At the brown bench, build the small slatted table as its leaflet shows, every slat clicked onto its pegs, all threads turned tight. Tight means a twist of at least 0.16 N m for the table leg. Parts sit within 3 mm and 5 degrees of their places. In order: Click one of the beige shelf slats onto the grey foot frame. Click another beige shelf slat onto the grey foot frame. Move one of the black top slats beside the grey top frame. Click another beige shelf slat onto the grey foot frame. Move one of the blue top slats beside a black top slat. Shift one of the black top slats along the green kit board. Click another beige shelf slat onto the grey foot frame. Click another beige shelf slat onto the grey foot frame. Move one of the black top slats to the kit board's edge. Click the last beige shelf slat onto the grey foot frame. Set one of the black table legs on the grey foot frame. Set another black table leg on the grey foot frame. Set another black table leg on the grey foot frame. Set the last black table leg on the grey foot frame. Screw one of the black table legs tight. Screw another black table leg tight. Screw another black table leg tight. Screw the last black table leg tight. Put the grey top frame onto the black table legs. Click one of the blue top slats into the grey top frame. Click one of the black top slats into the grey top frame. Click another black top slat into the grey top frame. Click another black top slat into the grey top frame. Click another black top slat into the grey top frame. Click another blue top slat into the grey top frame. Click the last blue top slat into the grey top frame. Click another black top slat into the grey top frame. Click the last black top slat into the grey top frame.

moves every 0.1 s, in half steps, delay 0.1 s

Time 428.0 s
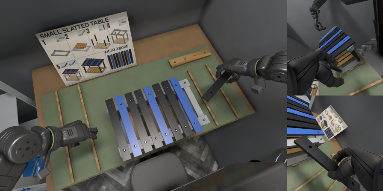C567 R577641322500600501425500566025t513520604i520557606m505557605r492535547l482534543e655597263 L449640264497600499412496454040t513487605i520435605m506434605r491467555l482467550e407594187

R437484451497418501500 L467494479501494496500
R431496451497418501500 L471494481501494498500
R427506450497420501500 L472494483501494498500
R425514449497420501500 L476494485501494498500
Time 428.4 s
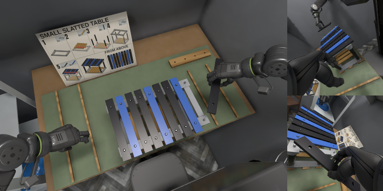C567 R566638315500600501403500525025t513520604i520557606m505557605r492535547l482534543e652595269 L443639262499600499413498450040t513487605i520435605m506434605r491467556l482467550e409594181

R424518451497422501500e450472584 L480496486
R431520456497428501500e446472583 L483496488501496498500e506502483
R442522462497440501500 L486498491e505502487
R459528472500458500500 L490498492e502504490
